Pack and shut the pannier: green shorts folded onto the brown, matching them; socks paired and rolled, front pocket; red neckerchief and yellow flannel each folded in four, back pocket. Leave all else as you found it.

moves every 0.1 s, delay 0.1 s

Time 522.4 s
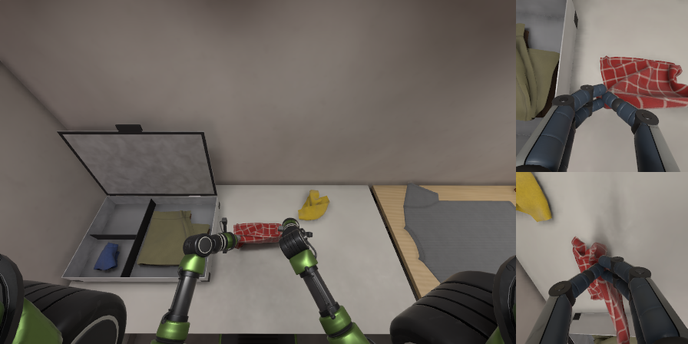C552 R532713323500599513487513402000t500494646i512504648m488505648e569655221 L471713323499590544600500501000t500509645i512497646m488497646e443653212 E500552

R502530465498500500500 L498530466495500501500
R503529465 L498529465495500500500
R502527464498500499500 L499528464495500500500
R503526463498500499500 L499526464494500500500
R502522464498500499500 L499523466493500501500
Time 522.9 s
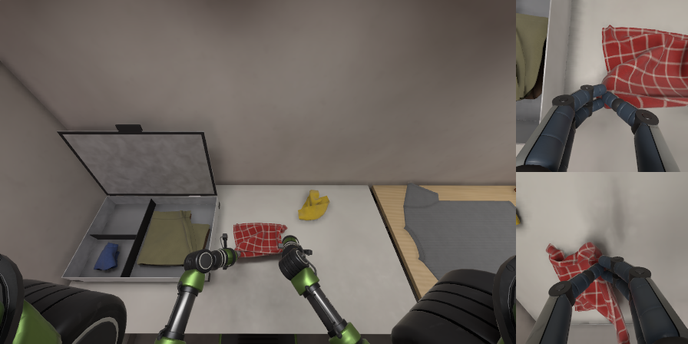C552 R532724310500599511487511401000t500494646i512504648m488505648e577652215 L471725309499593538600500501000t500509645i512497646m488497646e441650205 E500552

R503520467498500500500 L498519468493500501500
R503515473498501500500 L498515474494500501500
R503511480 L498511480
R502507487 L499508487497500500500
R502504492499500499500
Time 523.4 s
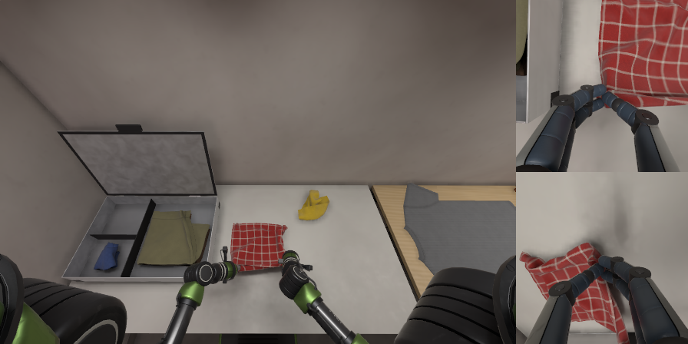C552 R532731299499600510487509401000t500494646i512504648m488505648e583650214 L471731298499595531600501501000t500509645i512497646m488497646e439648201 E500552

hold
hold
hold
L498501499500500501500
R503498501 L499498502
R503493505 L500493506501500501500
